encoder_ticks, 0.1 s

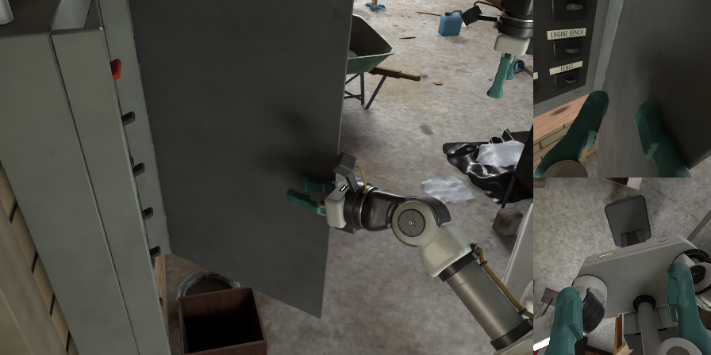R joints 57 20 122 74 161 -115 -122, 280 0 1674, 0 0 -100, 0 -100 0, 72. L joints 106 85 121 124 82 -38 30, 477 348 1575, 98 -7 -20, -7 -100 1, 24. Torso joints 995. Camera 194 882 2053, 44 -67 -60, -84 -55 0
2698,2275,3432,2893,3883,736,659,72,3259,3014,3423,3459,2977,1610,2385,24,995

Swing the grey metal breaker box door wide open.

2697,2275,3431,2893,3883,736,658,72,3188,2966,3396,3506,2763,1570,2632,24,995
